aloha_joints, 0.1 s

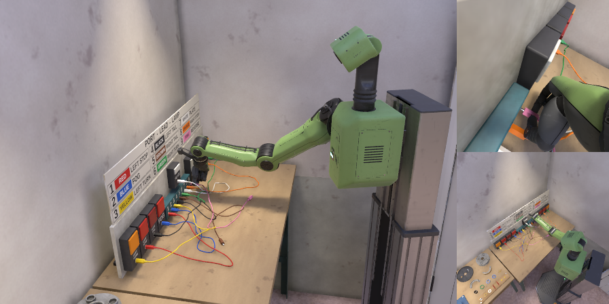R joints 41 28 58 -93 91, 595 -469 41, 23 22 -95, -24 -93 -27, 1, tips 19 35 106, 18 56 109, 7 45 62, -10 44 55. Torso joints 705. Base. Camera 500 1162 877, -3 -92 -39, -100 5 -4
[0.713, 0.488, 1.019, -1.624, 1.595, 0.01, 0.019, 0.035, 0.106, 0.018, 0.056, 0.109, 0.007, 0.045, 0.062, -0.010, 0.044, 0.055, 0.705, 0.000, 0.000, 0.000]

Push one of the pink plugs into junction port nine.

[0.730, 0.485, 0.992, -1.610, 1.592, 0.00, 0.019, 0.044, 0.100, 0.020, 0.046, 0.103, 0.007, 0.045, 0.063, -0.010, 0.043, 0.055, 0.705, 0.000, 0.000, 0.000]
